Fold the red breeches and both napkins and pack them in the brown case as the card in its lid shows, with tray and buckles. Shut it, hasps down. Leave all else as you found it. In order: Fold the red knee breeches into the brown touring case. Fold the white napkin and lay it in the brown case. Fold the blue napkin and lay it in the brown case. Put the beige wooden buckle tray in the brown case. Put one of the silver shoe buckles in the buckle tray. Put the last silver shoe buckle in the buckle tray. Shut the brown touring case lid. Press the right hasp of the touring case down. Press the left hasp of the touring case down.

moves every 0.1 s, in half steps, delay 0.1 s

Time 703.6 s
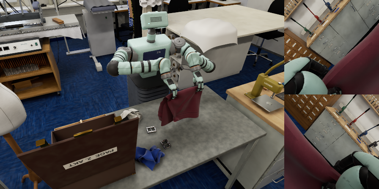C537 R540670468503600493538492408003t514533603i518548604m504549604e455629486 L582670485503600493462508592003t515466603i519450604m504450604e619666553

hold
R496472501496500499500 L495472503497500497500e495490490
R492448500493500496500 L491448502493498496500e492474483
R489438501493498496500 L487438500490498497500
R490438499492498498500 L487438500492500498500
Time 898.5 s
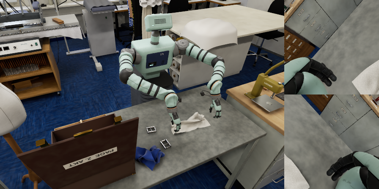C537 R545713447492598518537520409035t513516604i518563605m503564605e472642485 L613713473493598519463480591034t513484604i518437605m503436605e636660557

R510518501510500503500i500501500m500501500 L487518478509500505500t500501500
R512522501510500503500i500501500m500501500 L485520479509500505500
R512522503509502505500 L486522484510500503500
R510522503511502505500 L487524488510500503500
R507526504510500503500 L489526493509500505500
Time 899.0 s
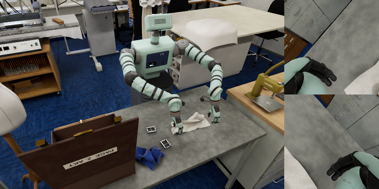C537 R548720447488595528535530411036t513515604i518564605m503564605e479647485 L609720468489595528464470588036t513485604i518437605m503436605e627663549

R505530505508500502500 L493528496507500504500
R504530507505500504500 L494530500506500502500
R502528509503500503500 L492530506504500501500
R496518514502500501500 L491518512
R493506519 L491504516500500500500
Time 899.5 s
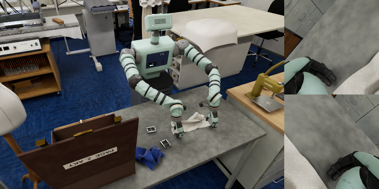C537 R550728448486593534534537414036t513515604i518563605m503564605e485654487 L607729467486593534465463586036t513485604i518437605m503436605e621667545

R493498519 L493498517
R493496517 L494498515
R495496511 L495496509
L499496504
hold
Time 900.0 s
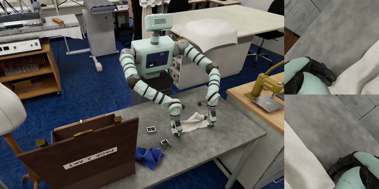C537 R548729452486593534534537414036t513515604i518563605m503564605e482654486 L606729470486593534465463586036t513485604i518437605m503436605e624668547

hold
hold
Rt500503500i500498500m500497500 L497496503493500496500t500497500i500502500m500503500
R499498504502500501500t500505500i500495500m500495500 L497494503485500494500t501492499i500504500
Rm500495500 L497496503483500493500t500498500i500501500
R501498504t500506500i500494500m500493500 L499496504485500494500t500492498i500505499m500503499
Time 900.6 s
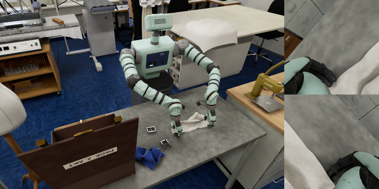C537 R548729452486593535534538414029t513518604i518560605m503560605e482654486 L606729470489596528464470588029t513480604i518439605m503439605e626668549

Rt500510500i500490500m500492500 L496496505485500494500t500502500i500500501m500501500
R499498504i500495500m500495500 L496498505483500493500i500499500
Rt500503500i500495500m500495500 L496500505483500493500t500504501
R497498503i500499500m500499500 L498500506483500493500m500499500
R496500505t501513496i499490497m500495498 L498500506483500493500
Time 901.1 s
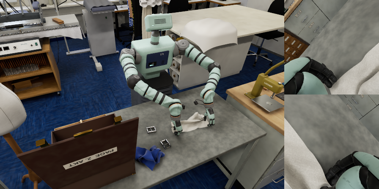C537 R549729452486593535534538414012t513527604i518552605m503552605e482654486 L605729470495599512463487592029t513481604i518439605m503440605e630669553

Rt503526489i499482493m500491496 L496500505485500494500e506504510
Rt504528486i499481491m501490495 L497498503490500497500
Rt503520490i499486494m501493498
Rt502514493i499488495m500497499
Rt502510496i500490497m500498500
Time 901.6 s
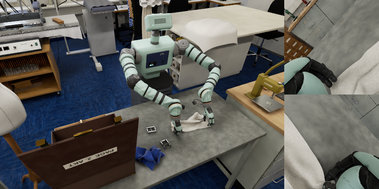C537 R548730453486593535534538414000t512536602i517547604m504545603e482654486 L605730471499600503462496593030t513482604i518439605m503439605e632670556

Rt502506498i500493498m500499500
Rt501508497i499492497
Rt503519491i499485493m500495498
Rt505529483i499478488m500491496
Rt505529482
Ri498477487m501491495
Rt505529482
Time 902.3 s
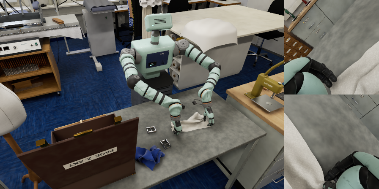C537 R548730452486593535534538414000t512537602i517546605m503543603e482654486 L605730471499600504462496593030t513482604i518439605m503439605e632670556

hold
hold
Ri498476487m499491495
L498500501
L498504501
Ri498476487m500491495 L499504504
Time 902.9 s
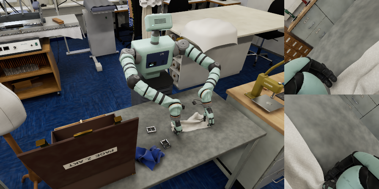C537 R548730453486593535534538414000t513537602i518546605m504543603e482654486 L605730470499600504462496593030t513482604i518439605m503439605e632670556

L499504504
Rt505530481 L499504502
Rm499490495 L499506504
L499506504i500500501
hold
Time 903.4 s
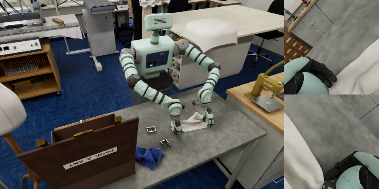C537 R548730453486593535534538414000t513537602i518546605m503542603e482654486 L605731471499600503462497593030t513482604i518439605m503439605e631671556

Ri498475486
Rt505530481
R499498502
L499506504
Ri498474486
hold
Rm502493496 Lt500498500i500502500m500501500
Lt500495500i500505500m500504500
L499504504
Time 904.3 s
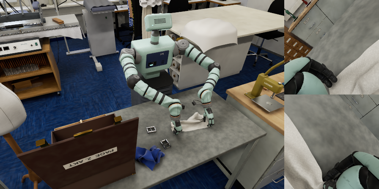C537 R548730453486593535534538414000t512538602i518545606m503540603e482654486 L605731470499600502462497593029t513481604i518440605m503440605e631671556

Lt500495500i500505500m500505500
Rm501492496 Lt500496500i500505500m500504500
Lt500496500i500505500m500504500
Rt505531480 L499504504t500496500i500504500m500504500
Lt500496500i500504500m500504500
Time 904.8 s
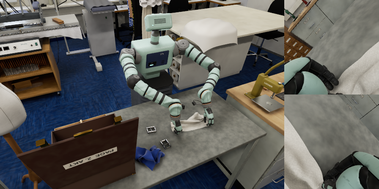C537 R548730453486593535534538414000t515537603i518546606m506540603e482654486 L605731470499600503462497593014t513474604i518448605m503446605e631671556

Rt503531480 Lt500496500i500504500m500504500
L499504504t500496500i500504500m500504500
Lt500495500i500504500m500504500
Lt500495500i500504500m500504500
L499506504t500495499i500504500m500504500
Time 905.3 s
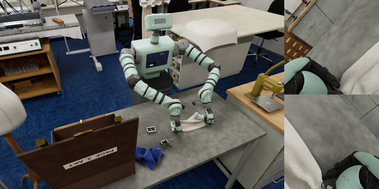C537 R548730453486593535534538414000t515537603i519546606m506540603e482654486 L605731471499600503462497593004t513469605i518454605m503453605e631671556

Lt500494499i500504500m500504500
L499504502t500494500i500504500m500505500
Li500504499m500505500
Lt500494500i500504499m500505500
Lt500492497m501502499
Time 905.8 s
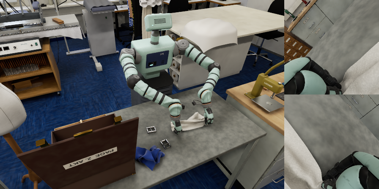C537 R548730453486593535534538414000t515537603i519546606m506540603e482654486 L605731470499600503462496593000t513465606i518458605m503459605e631671556

Lt502477490i498515493m501507496
L501506504t505463480i496524486m501512493
Lt507461477i496527484m501513493
Li496524485m501512493
hold
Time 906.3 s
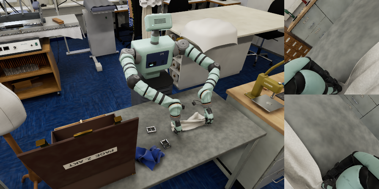C537 R548730453486593535534538414000t515537603i519546606m506540603e482654486 L605731471499600503462496593000t511458604i518462604m504461604e631671556

Lt507465477
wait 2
R498490501498498499500 L501496504
R498480501495498496500 L500486506502500501500
R498470501493500496500 L500470508504500501500
R495464503491500495500 L497460510504500501500
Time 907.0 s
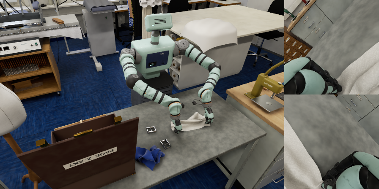C537 R548727452487594532536535413000t515537603i519546606m506540603e481653486 L605730471498600504462495593000t511457604i518462604m504461605e632671556

R493460502489500495500 L497456512504500501500
R495460503491500495500e488470499 L499456510504500501500
R495462503491500495500 L499458510506500502500t501503501i500498501m500498501
R495464503490500497500 L500458508t501506501i500497501m500497501
R498470501492500498500 L498466508504500501500
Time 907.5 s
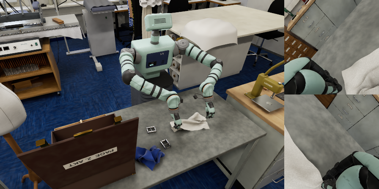C537 R547717452491597523537525410000t516537603i519546606m506540603e475644485 L605719474497600508462491592000t511459604i519459605m503461605e634664557

R498478501494500498500 L498476506i500499500
R498486501 L499486504t500503500m499498501
Lt500503500m499497501
L499496502t500503500i501498501
hold
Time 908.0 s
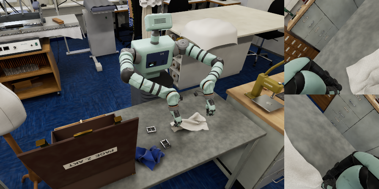C537 R547714452492598520537521410000t516537603i519546606m506540603e474641485 L605715474497599510463490592000t511461603i518460605m503460605e635661557

Lt500502500i501498501
Lt500501500
hold
Lt500501500i501500500m499499501
Lt499501500
hold
hold
Lm500499500
hold
hold
Li499500500
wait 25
Lt499501500
hold
hold
hold
L496498499499504502500i501500500m499500500
L496500493498508501500t499505501i501497501m500496501
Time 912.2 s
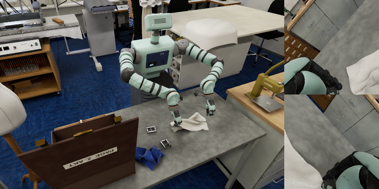C537 R547714452492598520537521410000t516537603i519546606m506540603e474641485 L605715474497599510463490592000t511461602i520458605m502458605e635661557

L493504488496510499500t499516502i502487503m499486502
L490508483496514499500t499526501i501478502m499479501
L489510480496518499500t500524500i499478500m499479500
L489512480494520498500t501515500i499485499m501486499
L490514483494520498500i498490498m502493499
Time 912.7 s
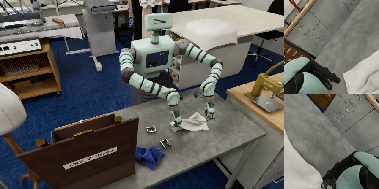C537 R547714452492598520537521410000t516537603i519546606m506540603e474641485 L603717470498600508474492596030t510482604i521440609m501439607e633664555

L489516487494520500500t501502500i498497498
L492518490494518500500t501501500
L494520490494516498500m501500500
L494522492496514499500t501500501
L495524495496512501500t502499501
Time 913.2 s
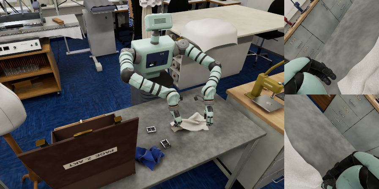C537 R547714452492598520537521410000t516537603i519546606m506540603e474641485 L601723466500600503492497600044t511489604i518433606m503433606e631668555

L497522497496510501500
L496520499496508499500t501499500
L498514501498504499500
L499508504
hold
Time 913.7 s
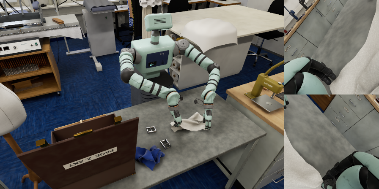C537 R547714452492598520537521410000t516537603i519546606m506540603e474641485 L601729464500600500500500600043t513488604i518433606m503433606e630672555

L499498502
hold
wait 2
L498500501
L498504501
L499506504
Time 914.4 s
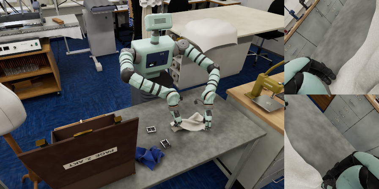C537 R547714452492598520537521410000t516537603i519546606m506540603e474641485 L601730464499600500500500600043t513488604i518433606m503433606e629673555

L499506504
L499508502m500501500
L499508502
Li499500499
hold
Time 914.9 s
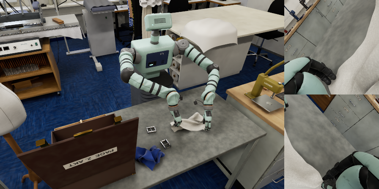C537 R547714452492598520537521410000t516537603i519546606m506540603e474641485 L601731464499600499500501600043t513488604i518433606m503433605e629673555

hold
hold
R499496502 L499506504m501501500
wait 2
Lt500499501i500500501
Lt500497501i500502501m500502501
Lt500495500i500505500m499504500
Lm499505500
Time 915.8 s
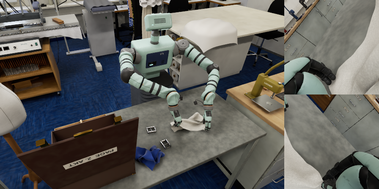C537 R547714452492598520537521410000t516537603i519546606m506540603e474641485 L601731464499600500500500600042t512488605i517434605m504434605e629673555

Lt500495500i500505500m500505500
Lt500495500i500505500m500504500
Lm500504500
Lt501495500i500505500m500505500
Lt501494500i500505500
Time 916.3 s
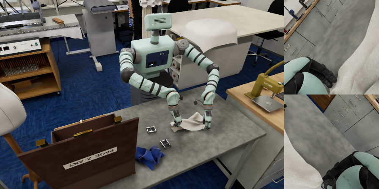C537 R547714452492598520537521410000t516537603i519546606m506540603e474641485 L601731464499600500500500600032t512485605i517441605m503441605e629673555

Lm500504500
Lt500493499i500505500m500505500
L499506502i500505500
Lt500493500i501505500m500505500
Li501505500m500505500
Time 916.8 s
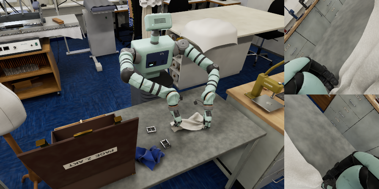C537 R547714452492598520537521410000t516537603i519546606m506540603e474641485 L601731464499600500500500600019t512480604i517447605m503448605e629673555

Lt500496500i500504500
Lt501494500i500505500m500505500
Lt501494500i500505500m500505500
Lt500494500i500505500m500505500
L499508502t500494500i500505500m500505500
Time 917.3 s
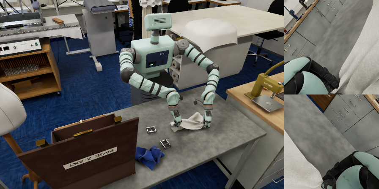C537 R547714452492598520537521410000t516537603i519546606m506540603e474641485 L601731464499600500500500600006t512474605i518454605m503455605e629673555

Lt500498500i500506499m500505500
Lt501496499i500503499m500501500
L501506502t502481494i498511495m501506497
Lt504468485i497519490m501510494
L499506502t506460477i497525485m501513492
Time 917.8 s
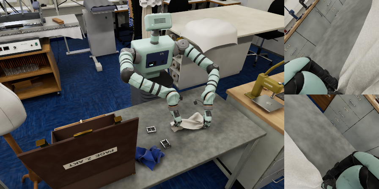C537 R547714452492598520537521410000t516537603i519546606m506540603e474641485 L601731464499600500500500600001t512472605i518459605m504459605e629673555

hold
hold
L499506504
Lm501513492
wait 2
L500496506502498501500
L501486511502494501500
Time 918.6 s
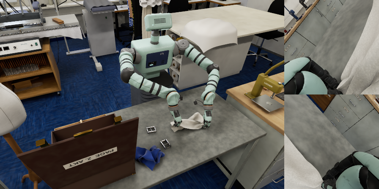C537 R547714452492598520537521410000t516537603i519546606m506540603e474641485 L601731464500600500500500600000t513470605i518459605m504459605e629673555

R499492502 L500468515504490501500
R497488503499500498500 L501454519506486500500
R497484503 L500444523506484500500
R498480501 L502438523506482500500
R499474502 L501434521506484500500
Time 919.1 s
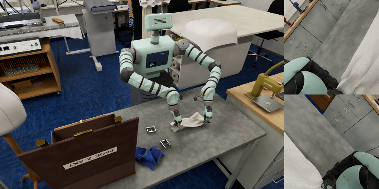C537 R547712452493598519537521410000t516537603i519546606m506540603e473640485 L601723468499600504489496599000t513470605i518459605m504460605e632668556

R499466504498502499500 L501436521506486500500
R496454505 L501434519504488501500
R494442509498500499500 L501434519502490501500
R495430511 L501434519504490499500
R493426511498500499500 L499434518504490501500
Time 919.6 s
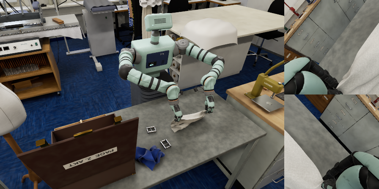C537 R547701453493598518537519409000t516537603i519546606m506540603e471634486 L602705473498600507476492597000t513470605i518459605m504460605e636658557

R493422511 L500434516502490501500
R494420513498500499500 L500434516502490501500
R492422512 L498434516504492501500
R492426512 L498434516504492501500
R494430513498500499500 L496434515502494501500
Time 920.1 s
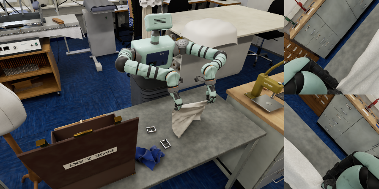C537 R545681456494599516537517409000t516537603i519546606m506540603e466623488 L602688478496599510468490594000t513470605i518459605m504460605e638647558

R492432512 L495434517
R492434512498500499500 L495434517502498501500
R494434515 L496434515504498501500
R493434517498500499500 L496432515504498501500
R493436517 L494434515
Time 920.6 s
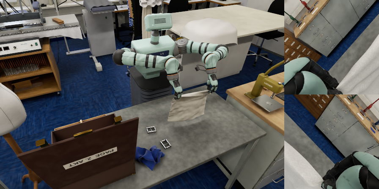C537 R544662459495599515537515408000t516537603i519546606m506540603e464613492 L601670482495599511465488593000t512470605i518459605m504460605e638636559

R494440515498500499500 L492440514502498501500
R492448512e501476513 L494448513
R495462511e499480512 L495460511502498501500
R496472507 L496472507
R497484503 L499484504
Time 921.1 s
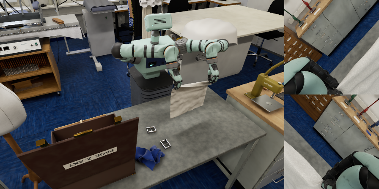C537 R542648462495599513537514408000t516537603i519546606m506539603e463606496 L600655485494599513463486592000t512470605i518459605m504460605e636627560

hold
hold
hold
R499496504
hold
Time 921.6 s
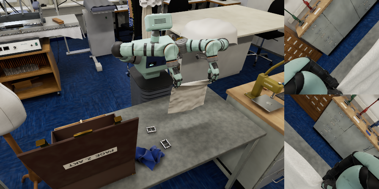C537 R542647462495599513537514408000t516537603i519546606m506539603e462605496 L600654486494599513463486592000t512470605i518459605m504460605e636626560

hold
hold
hold
R498498501498500499500
hold
